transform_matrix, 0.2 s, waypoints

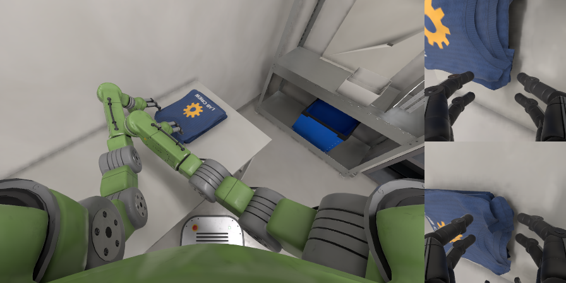R 524 197 100, 40 -22 -89, -54 72 -43, 66, tips 19 -41 147, 18 41 146, -18 41 147, -18 -41 147. L 678 333 99, 40 -31 -86, -54 68 -50, 65, tips 19 41 147, 18 -40 147, -18 -41 147, -18 41 146. Base. Head 0 58. Camera 103 3 726, 53 0 -85, 0 -100 0
right matrix: -0.737 -0.542 0.404 0.524 -0.654 0.723 -0.223 0.197 -0.172 -0.428 -0.887 0.100; gripper: 0.066; thumb: 0.019 -0.041 0.147; index: 0.018 0.041 0.146; middle: -0.018 0.041 0.147; ring: -0.018 -0.041 0.147
left matrix: -0.743 -0.540 0.396 0.678 -0.662 0.680 -0.314 0.333 -0.100 -0.496 -0.863 0.099; gripper: 0.065; thumb: 0.019 0.041 0.147; index: 0.018 -0.040 0.147; middle: -0.018 -0.041 0.147; ring: -0.018 0.041 0.146
base: 0.000 0.000 0.000
head: 0.000 1.013

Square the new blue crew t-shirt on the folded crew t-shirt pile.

right matrix: -0.736 -0.540 0.408 0.524 -0.654 0.723 -0.223 0.197 -0.174 -0.431 -0.885 0.096; gripper: 0.073; thumb: 0.019 -0.045 0.147; index: 0.018 0.045 0.146; middle: -0.018 0.045 0.147; ring: -0.018 -0.045 0.147
left matrix: -0.743 -0.540 0.396 0.678 -0.662 0.680 -0.314 0.333 -0.100 -0.496 -0.863 0.095; index: 0.018 -0.041 0.147; ring: -0.018 0.042 0.146
head: -0.002 1.013
